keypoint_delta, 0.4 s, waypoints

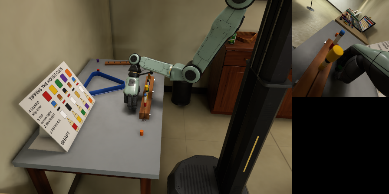R -63 742 1029, 0 100 0, -23 0 -97, 30, tips 19 31 148, 31 80 150, 8 80 150, -13 48 80. Base. Camera 767, 0 55 83, 100 -1 0

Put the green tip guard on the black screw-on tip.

R500500500497500488503500512t500505500i500493500m500492500r500500500 B500500500
